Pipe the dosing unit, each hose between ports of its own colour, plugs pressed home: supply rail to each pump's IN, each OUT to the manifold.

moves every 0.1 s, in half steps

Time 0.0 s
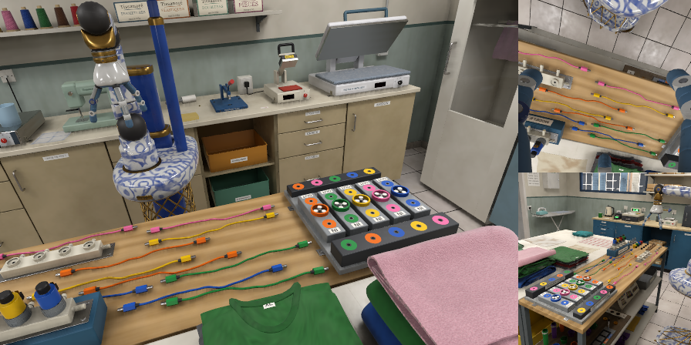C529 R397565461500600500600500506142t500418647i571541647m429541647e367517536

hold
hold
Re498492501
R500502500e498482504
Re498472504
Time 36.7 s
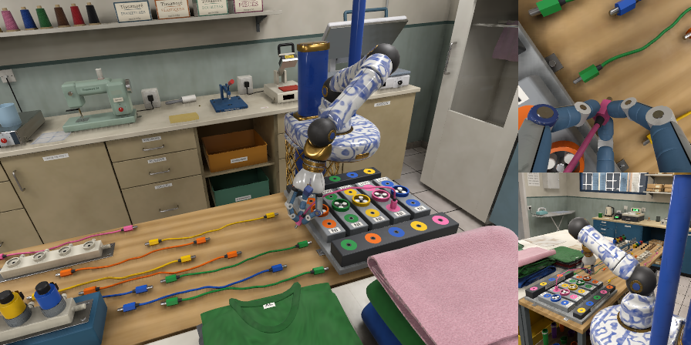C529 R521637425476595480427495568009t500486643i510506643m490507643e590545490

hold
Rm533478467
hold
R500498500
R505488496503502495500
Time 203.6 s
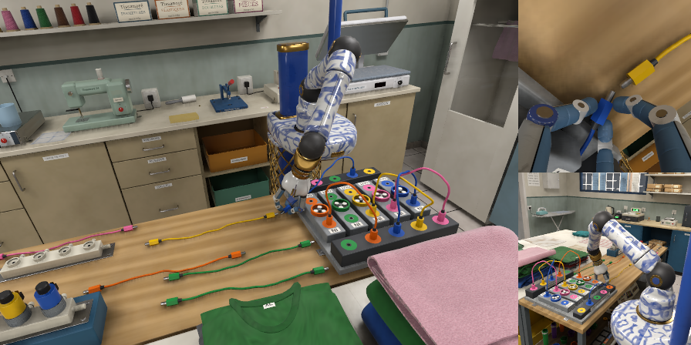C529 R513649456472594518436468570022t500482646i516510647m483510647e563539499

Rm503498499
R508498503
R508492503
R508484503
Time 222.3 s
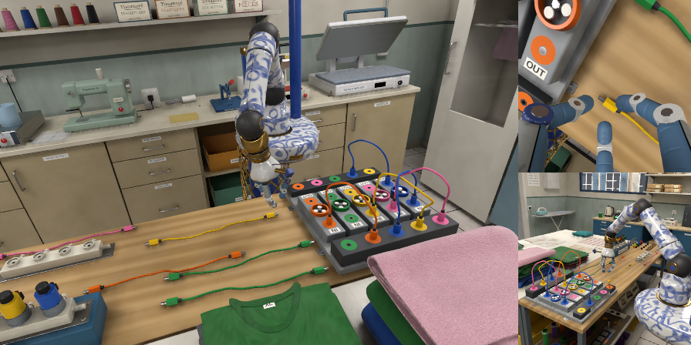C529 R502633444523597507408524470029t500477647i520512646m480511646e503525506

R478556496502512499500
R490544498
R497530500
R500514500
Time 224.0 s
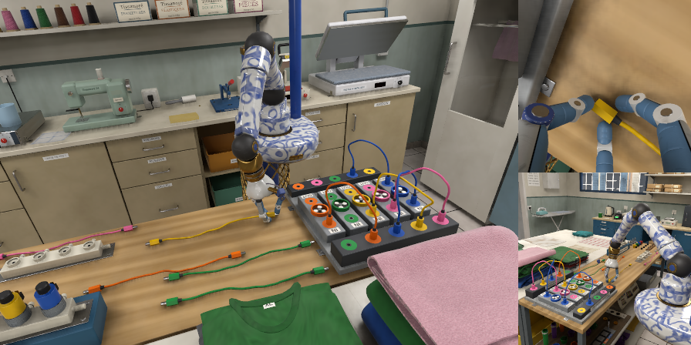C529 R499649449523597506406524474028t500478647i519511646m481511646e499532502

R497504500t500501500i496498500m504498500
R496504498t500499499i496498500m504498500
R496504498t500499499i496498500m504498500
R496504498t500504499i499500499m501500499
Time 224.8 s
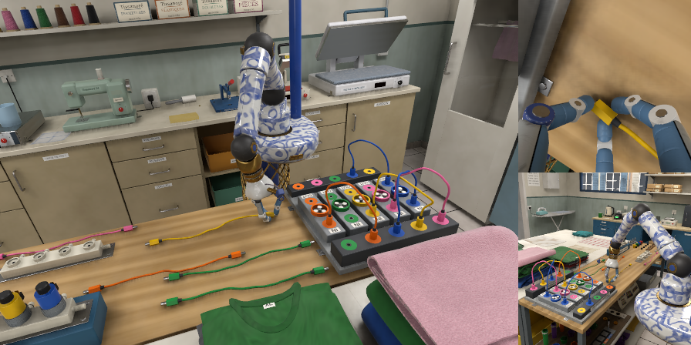C529 R498649449524597506407524474022t500478647i515508646m485509646e499532501

R496502498502500499500m500499500
R496502498504500489500
R496504498506500479500
R493504498508502469500
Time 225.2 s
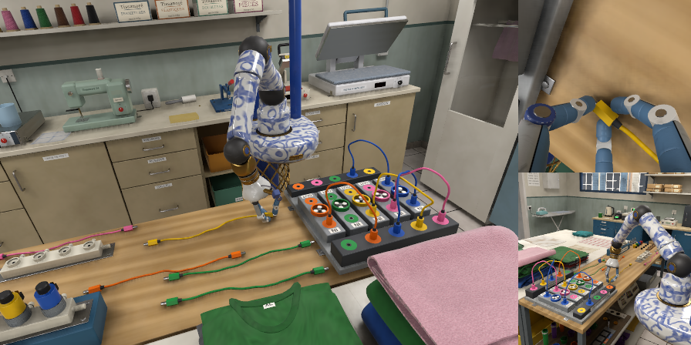C529 R498649449533594509409534475021t500479646i515508646m484508646e495534500

R494504500511500464500
R494504500511500461500
R494504500510500460500i500502500m501501500
R496506498510500460500
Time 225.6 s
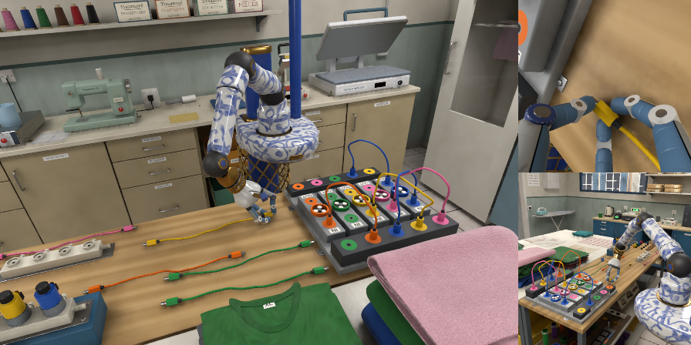C529 R497649449557581515422559479020t500480646i515508645m485508645e483544498

R496506498511500461500
R496506498510500462500
R497504500508500464500
R497504500506502471500
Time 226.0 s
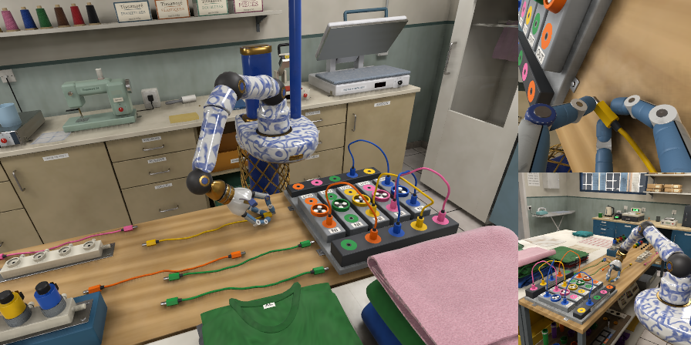C529 R496649448575563520439578483020t500480646i515508645m485508645e473558495

R498504501506500479500i501501501
R500502500
hold
hold
hold
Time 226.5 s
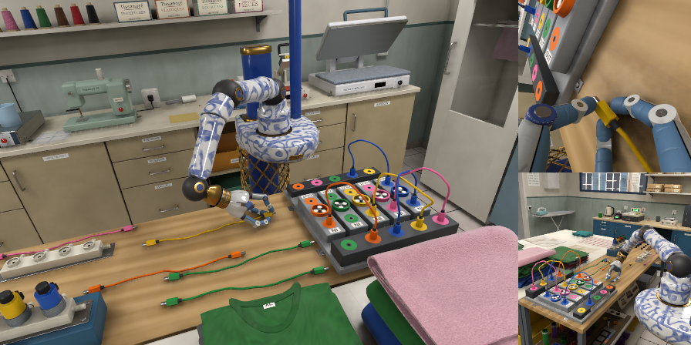C529 R496649448579558522444582485019t500481646i515507645m485508645e471564495

Rt500509496i490495495m510495495
Rt500519490i478488486m523488486
Ri478488485m522488485
R500498500t500515492i478489485m522489485
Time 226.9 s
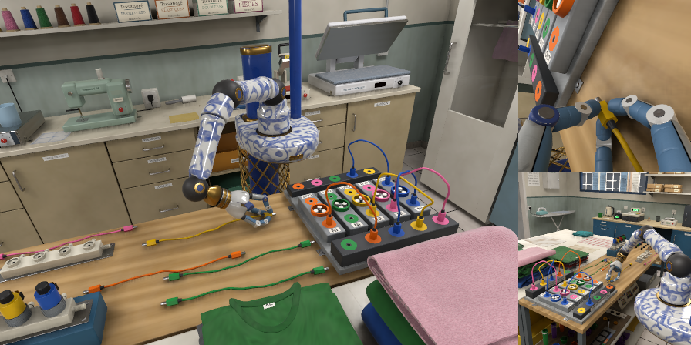C529 R496649448579558522444582485011t500487644i513505644m488506644e471564495

R500490500t500515492i477489485m523488485
R500478500t500516491i476489484m523488484
R500464500i475489483m524488483
R500454500t500517490i474488482m525487482
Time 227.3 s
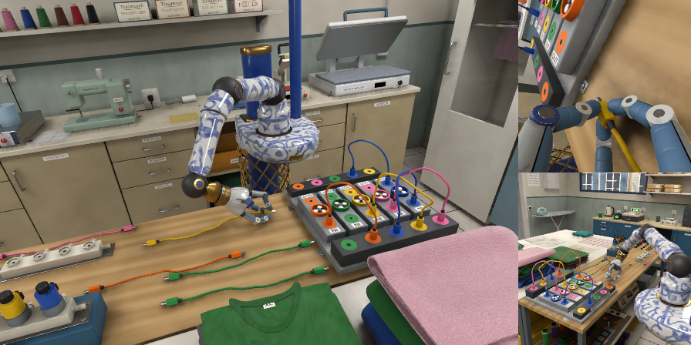C529 R496645448579558522444582485011t500487644i512505644m488506644e471561496

R500458500t500518490m526487481
R500468500t500518489i473487480m527486480
R500480500t500519489i472487480m528486479
Rt500519488i471486479m529486478
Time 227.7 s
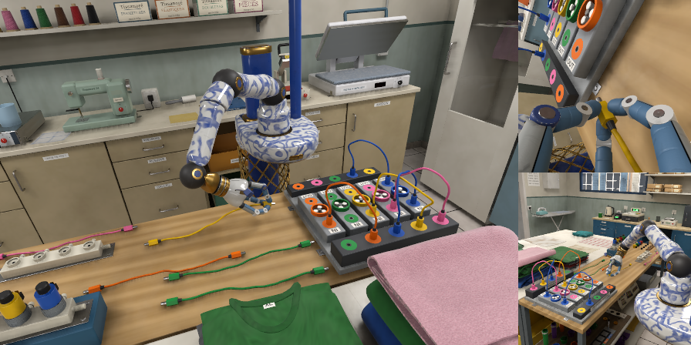C529 R496638448579558522444582485010t500487644i512505644m488506644e471556497

Rt500520488i471486478m529485477
R500500500t500521487i470486476m530485476
Ri469485476m531484475
R506498500500500503500t500522486i468485474m532484474
R517494504501502510500i468484473m532483472
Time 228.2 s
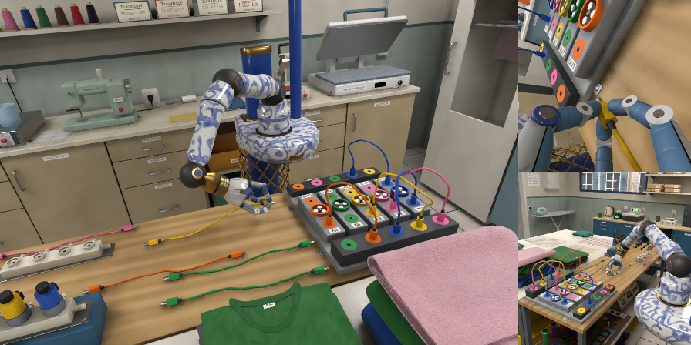C529 R497638448578558522444581485010t500488643i512506644m488506644e472555497

R535488507500502521500t500523485i467484472m533483471
R555480511498502534500
R568476515497504542500t500524484i465483470m534482470
R575474517498504547500t500524483i465483469m535482468
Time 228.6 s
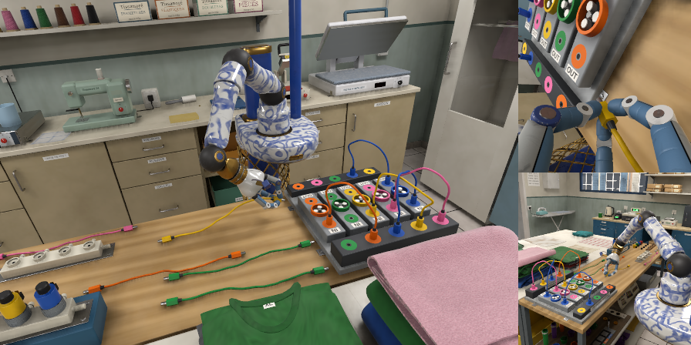C529 R507635450565574519428568485010t500488643i512506644m488506644e483539500

R575474517497504548500t500525483i464483468m536482467
R578474514497506548500t500525482i464482467m536481466
R578474514497506548500i463482466m537481465
R580476516497506548500
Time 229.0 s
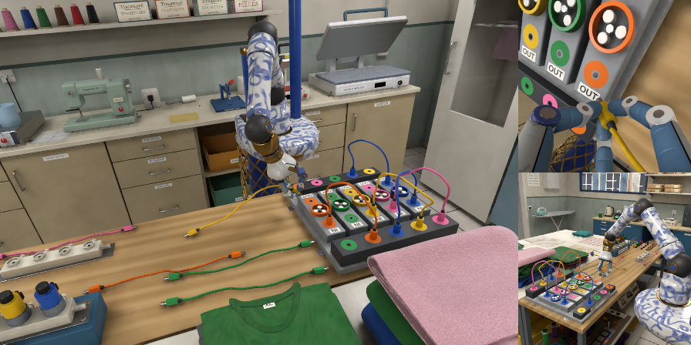C529 R522631454537592515409539488009t500488643i512506644m488506644e505523508

R577476515494506548500
R577476515494506548500
R580476516491506548500
R581478514491506548500
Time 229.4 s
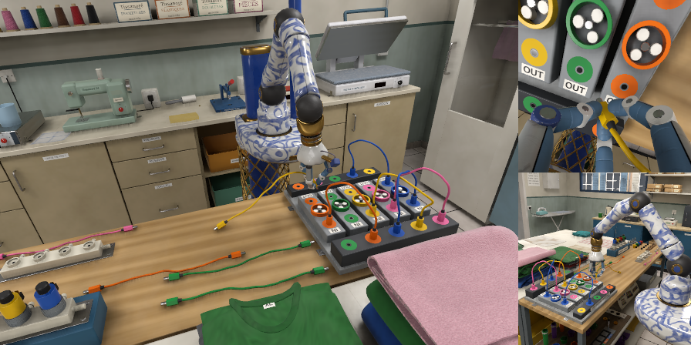C529 R537626457505599509401506491009t500488643i512506644m488506644e525517517

R581478517491506548500e588506532
R580480516490506546500e590516528
R578482514487506543500e588524525
R580484513489506539500
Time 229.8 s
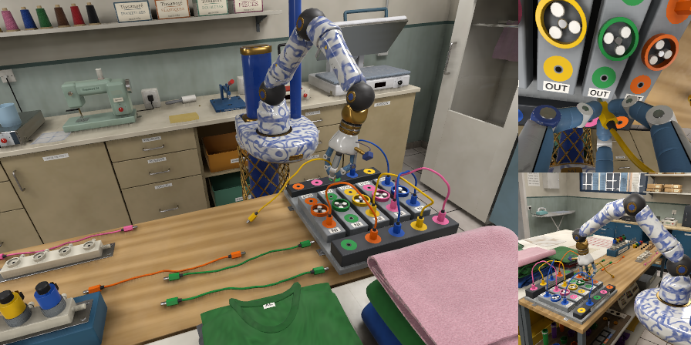C529 R553622460473596502404474496009t500488643i512506644m489506644e544520523

R572498509492504528500
R559518507496502517500
R539534503
R524542500t500525483i462483465
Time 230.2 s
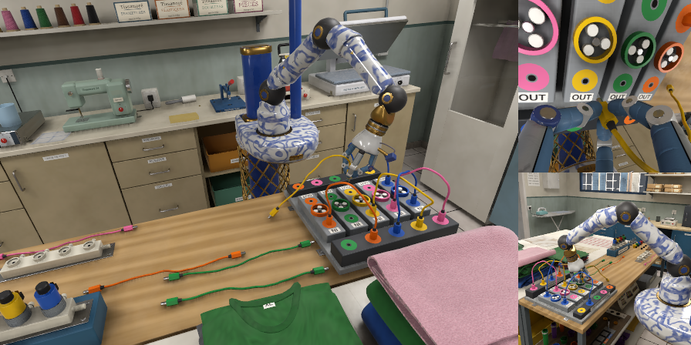C529 R565624461460592499408460499009t500488643i512506644m489506644e555528524

R510540499
R503528500
R498514501
hold
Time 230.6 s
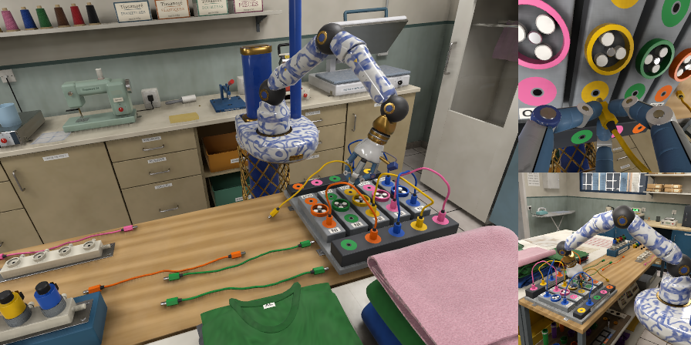C529 R567631461460592499408460499009t500489643i512506644m488506644e557531522

R499502498m538482464
hold
hold
hold
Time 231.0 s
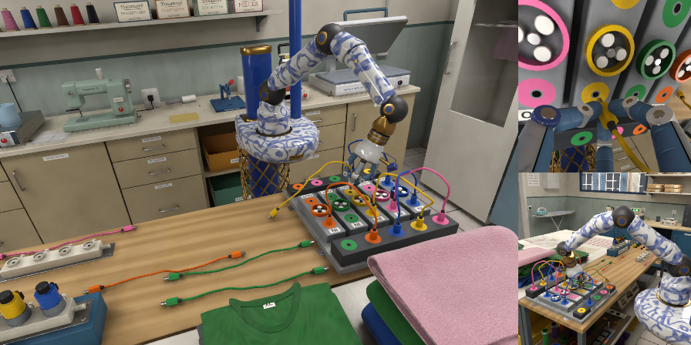C529 R566631461460592499408460499009t500489643i512506644m489507644e557531522

hold
R500502500
R501506502t500524484
R501510502
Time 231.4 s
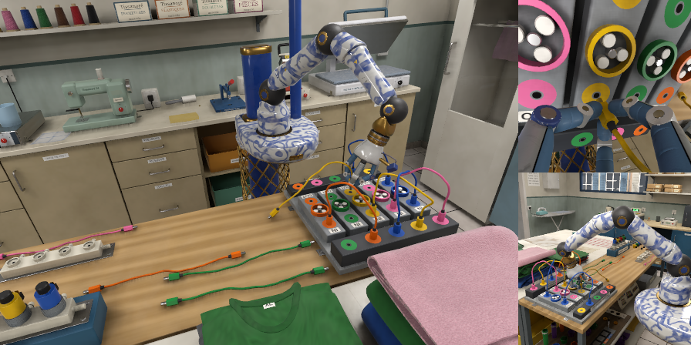C529 R567632461460592499408460499009t500489643i512506644m489507644e558531522

R500514500499500498500
R500514500
R498512501
R498510501
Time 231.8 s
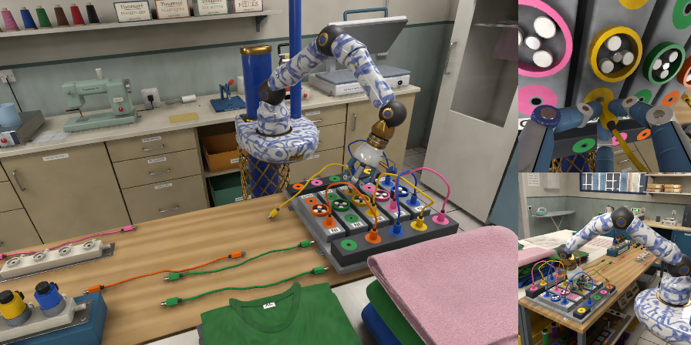C529 R567635461461592499408461500009t500489643i512506644m489507644e558532522

R500506500
R500504500
hold
Rt500523485i462483464m538481463
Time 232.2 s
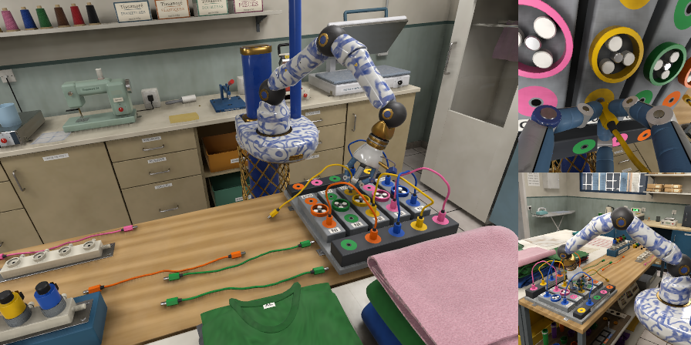C529 R567635461461592499408461500009t500489643i512507644m489507644e558532521

hold
hold
R500506500
R500510500
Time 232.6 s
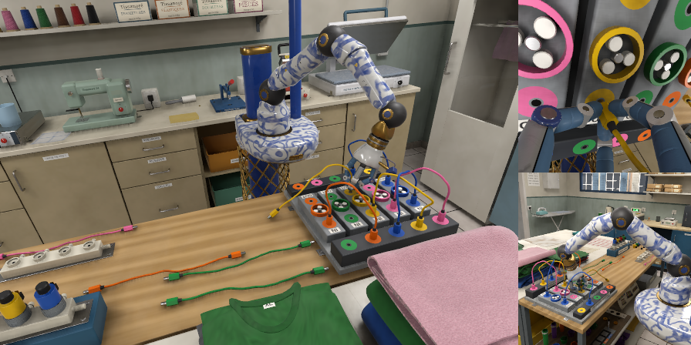C529 R567635461461592499408461500009t500489643i512507644m489507644e558533521

R500516500
R498522501
R497524500499500496500
R497526500499500490500
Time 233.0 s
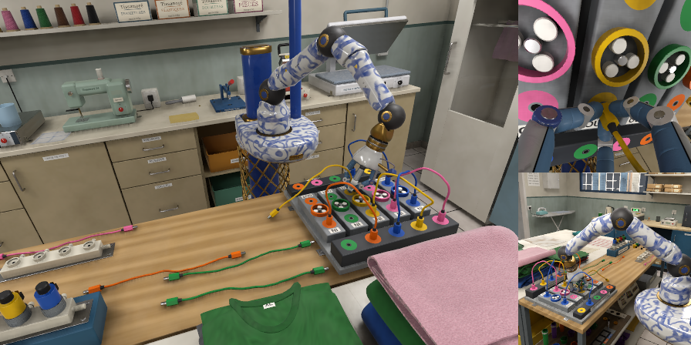C529 R567637461462592498408462500009t500490643i511508643m489508644e559533521

R497528500501502483500t500525482i465479468m535479467
R497526500502500477500
R497528500503500479500
R497530500503500485500
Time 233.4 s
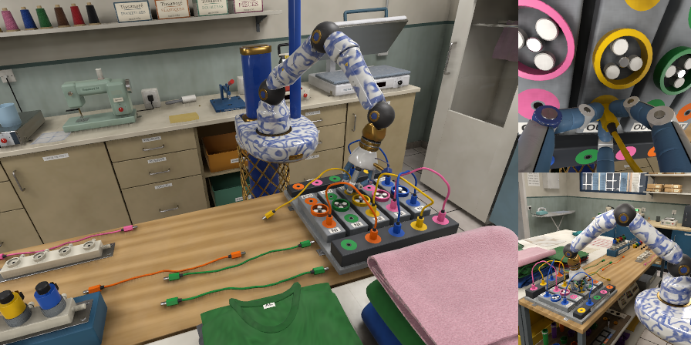C529 R567638461475597499403475500008t500491642i511508643m489508643e554530520

R497528500502500490500
hold
hold
R500524500
R498520501
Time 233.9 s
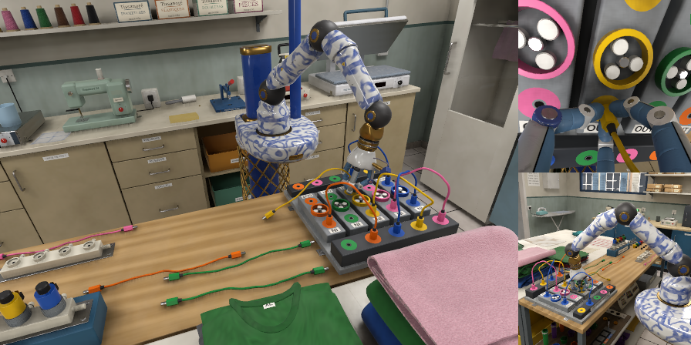C529 R567638461478598499402478500008t500491642i511508643m489508643e552528520

R498512501
R500504500
R500502500
R500498500
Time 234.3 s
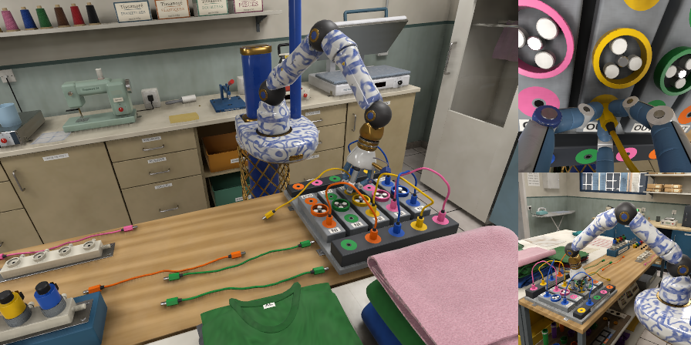C529 R566638461478598499402478500009t500490643i512507643m489507643e551528520

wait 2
Rt500520486i472484477m528484477
Rt500507496i489494494m511494494
Rt500499500i500500501m500500501
Rt500499500i501501500m499500500
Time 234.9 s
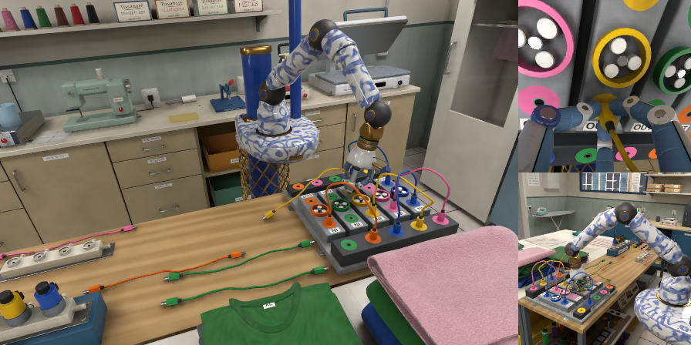C529 R567637461478598499402478500012t500488643i513507645m487508644e551528520

Rt500499500m499501500
Rt500498500i501501499m499501499
Rt500493501i505502500m495503500
Rt500488502i507504501m492504501
Rt500486503i507504502m493503502
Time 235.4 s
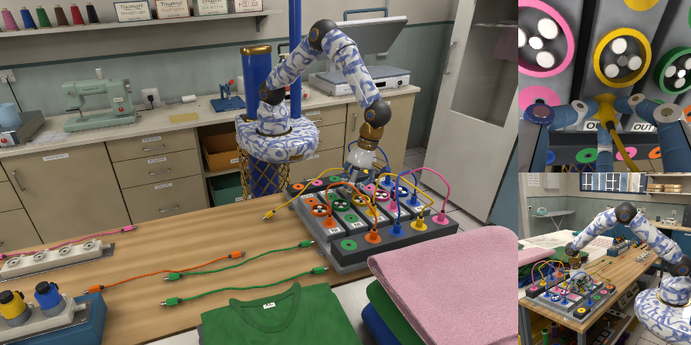C529 R567637461478598499402478500025t500482643i519511645m481511645e551528520

Rt500485504
Rt500486504
R503498500t500486505m499501501
R506488500t500486505m499501501
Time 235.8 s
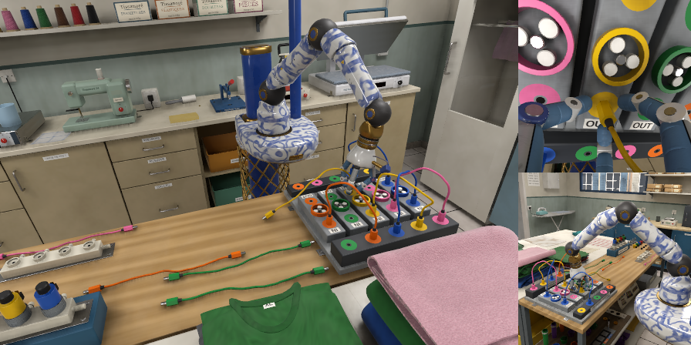C529 R567636461479598499402479500035t500474646i522513646m478513646e551527520

R511474501
R514462501500500497500t500494502
R521454500501500492500t500506499
R531450499501500483500t500509498
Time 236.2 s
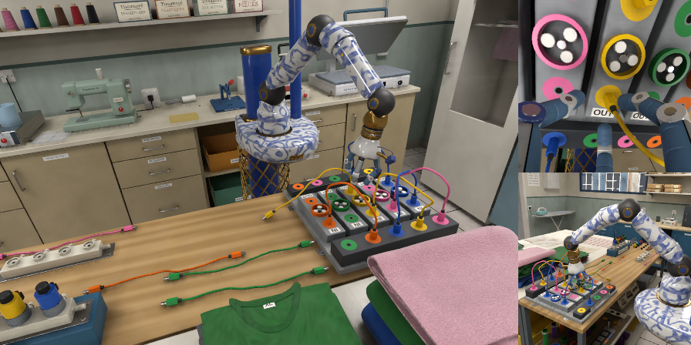C529 R571628461482598499402482500039t500468648i522513646m478513647e549524522

R541454499502500477500
R544460499502500475500
R534472500501500480500
R521480500501500486500
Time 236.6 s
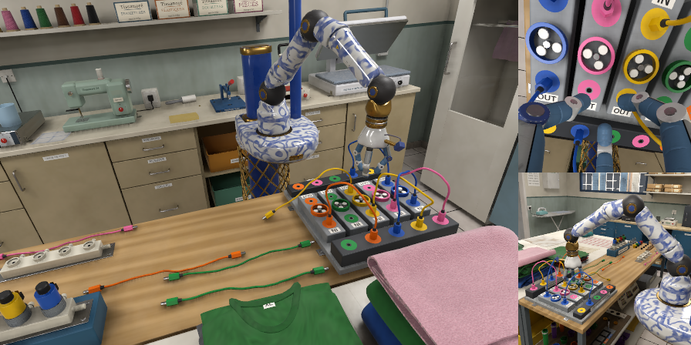C529 R579621461498600500400498499036t500473647i522513646m478513647e545521524

R511490501
hold
hold
hold
R500494500500492500500
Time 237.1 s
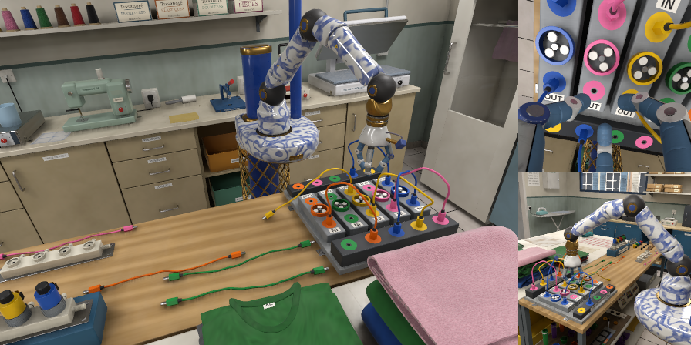C529 R580620461499600500400499499036t500473647i522513646m478513647e544520524

R500484500498482501500
R500468500500466503500
R500456500500454506500
R499452498501446507500
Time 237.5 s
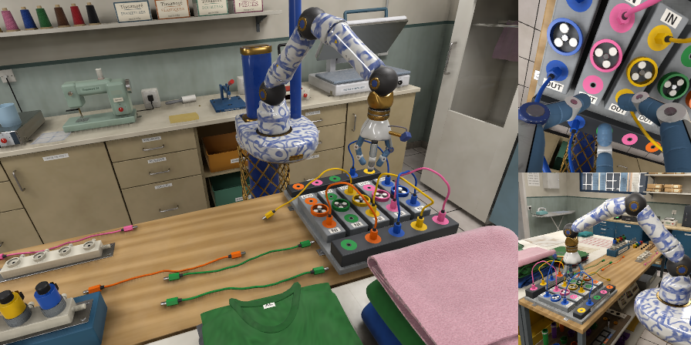C529 R580614461498600499403497478036t500473647i522513646m478513647e542518525

R494454500501442507500t500503500i499499501m502499500
R483464499502442506500t500506498i494497498m507496497
R470478496504442507500t500502500i499500500m501499500
R458490494504442507500
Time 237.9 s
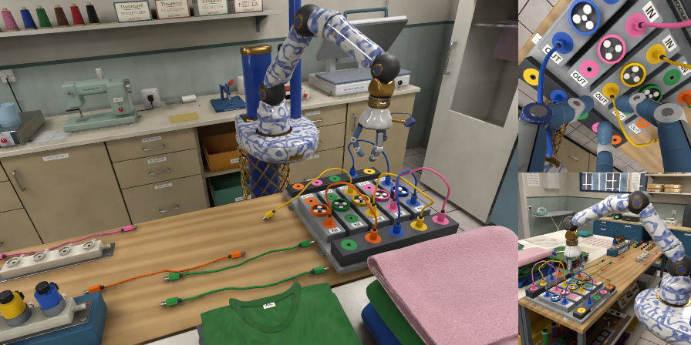C529 R577607461493600499421494440028t500478646i519511645m482511645e539516526

R451498492504442507500i502501501
R449500494504442507500
R448502495505440509500
R449504494508440509500
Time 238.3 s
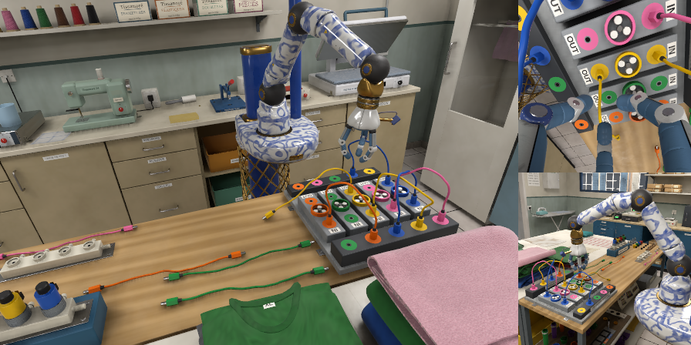C529 R566606459488599497453492412032t500476647i521512646m479512646e534514526

R448508492508442509500
R448508492508442509500
R448506495508440509500
R449506494509442508500
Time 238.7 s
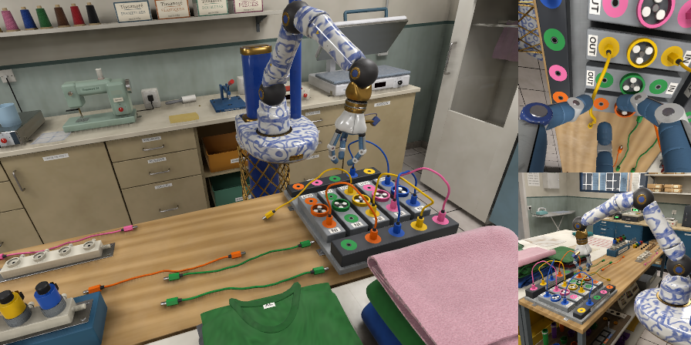C529 R555608458483599496495495400032t500476647i521512646m479512646e530513525

R449508494509442508500
R449508494511442509500
R451506495511442509500
R449506494512442511500
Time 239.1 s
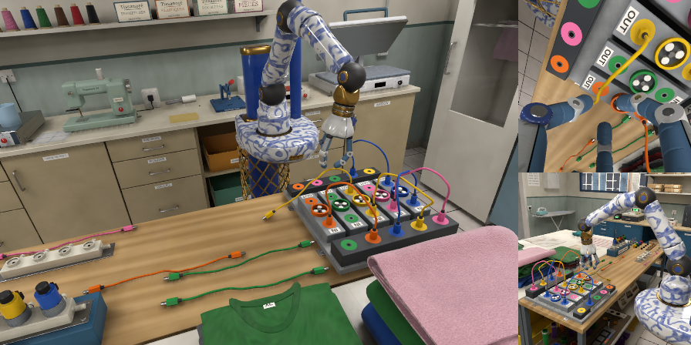C529 R544609456479598496536504407032t500476647i521512646m479512646e525512524

R449506494512442511500
R449506494514442509500
R449506494514442509500
R449508494514442509500
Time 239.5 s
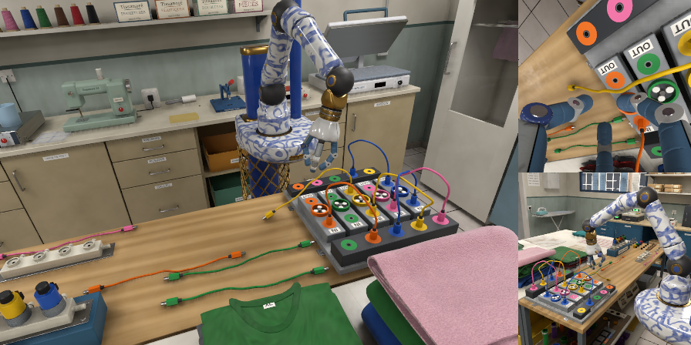C529 R533611455474596495570515430032t500476647i521512646m479512646e521512524

R451506492515442511500
R449508494516444510500e474502491
R451510495518444511500
R452516494518444511500
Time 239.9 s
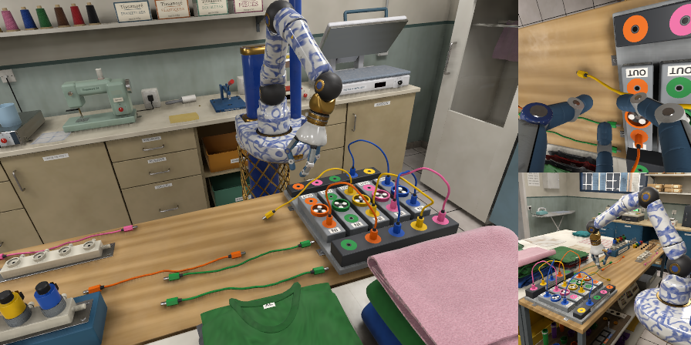C529 R523613453469595494590527467032t500476647i521512646m479512646e516512522

R456520495518444511500
R458524494516446510500
R461522494516450510500
R470518496512462508500
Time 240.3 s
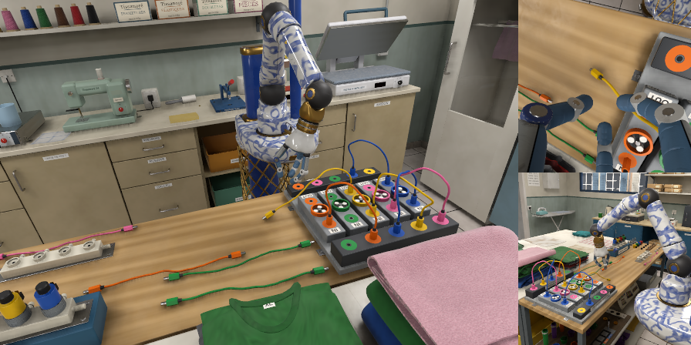C529 R514617452465593493593536507032t500476647i521512646m479512646e513513520

R482512497508476506500
R492506499504488502500
hold
R498498501500500500500
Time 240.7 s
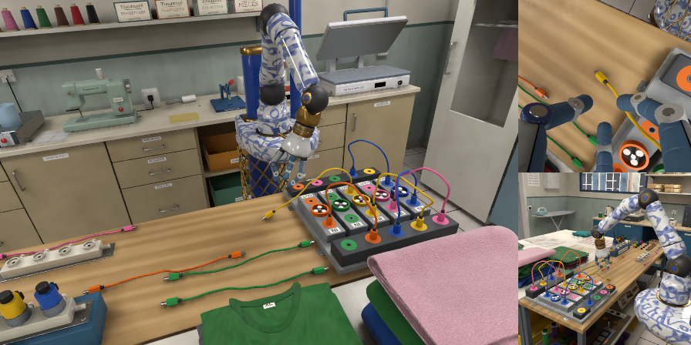C529 R511619452464593492591537520032t500476647i521512646m479512646e512514519

hold
R500502500
R496512498500500503500
R489524496498500507500
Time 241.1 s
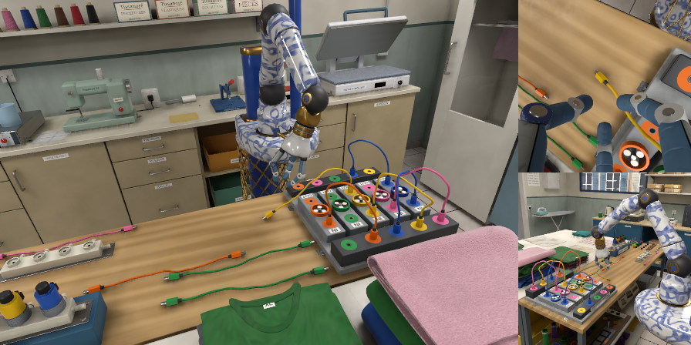C529 R511620452463593492590538519032t500476647i521512646m479512646e512514518

R479546494498502513500
R471564491497502515500
R467576489496502517500
R468576488496502517500
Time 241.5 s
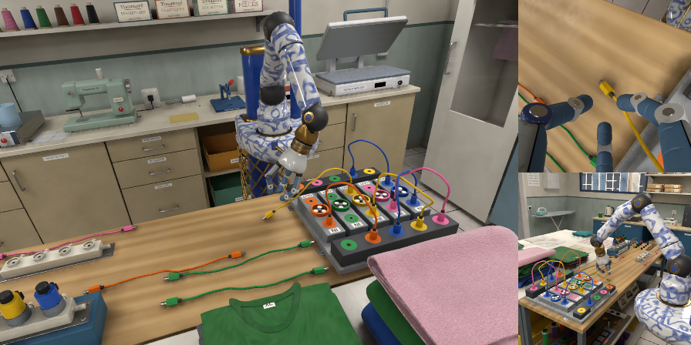C529 R506630450455589492587546518032t500476647i521512646m479512646e515521511

R472568492496502514500
R479556494498500510500
R486542496
R490532498498500501500
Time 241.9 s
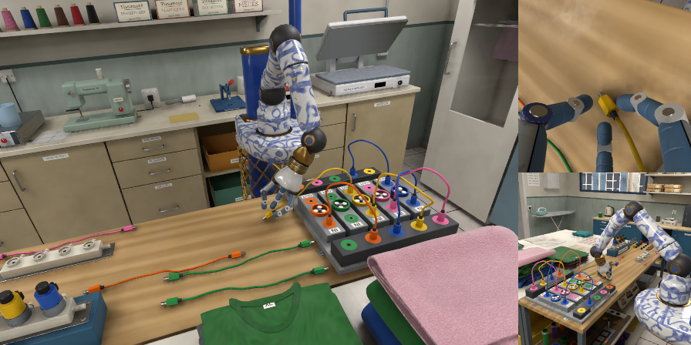C529 R500644448447584491583554516032t500476647i521512646m479512646e519529504

R494522500
R497514500
hold
hold
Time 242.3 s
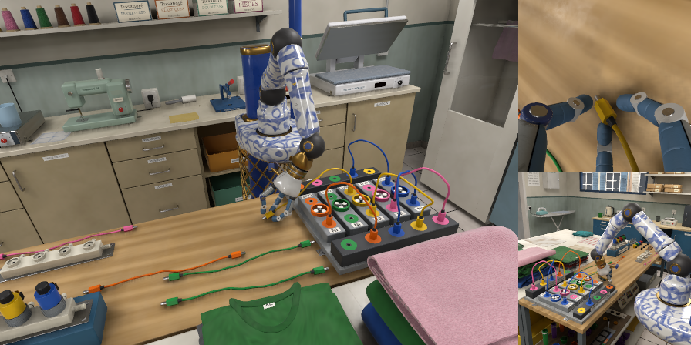C529 R500648448447584490583554516032t500476647i521512646m479512646e519531502

hold
R498500501
Rt500503500i498499500m502499500
R498500501500498497500t500504499i496498499m504498499
R500500500502498496500t500515493i482489490m519489490
